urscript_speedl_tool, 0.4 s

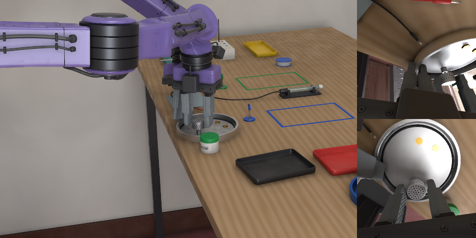R 22 495 1209, 0 100 0, 92 0 -40, 37. L -16 509 1275, -11 83 -54, 79 -26 -56, 7. Camera 534, -2 38 93, 100 4 0

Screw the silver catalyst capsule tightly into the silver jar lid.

speedl(in_tool([0.000, 0.000, 0.000, 0.00, 0.00, 1.01]), a=5) # right
rq_move(179) # right
speedl(in_tool([0.000, 0.000, 0.000, 0.00, 0.00, 0.00]), a=5) # left
rq_move(235) # left
